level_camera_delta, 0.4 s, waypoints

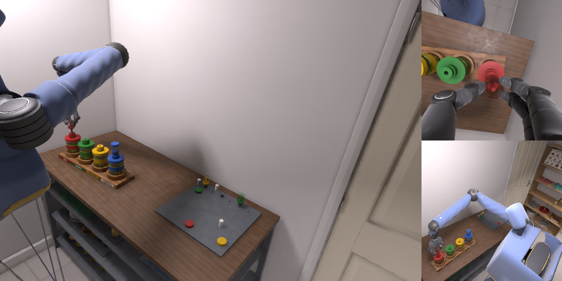R -794 697 1522, -5 100 3, -88 -5 47, 25, tips 0 -24 175, 15 24 178, -15 24 177. Base. Camera 951, 4 44 90, 99 -10 0

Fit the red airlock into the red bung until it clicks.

R501522500500500501486t500527488i500476490m500477492 B500500500
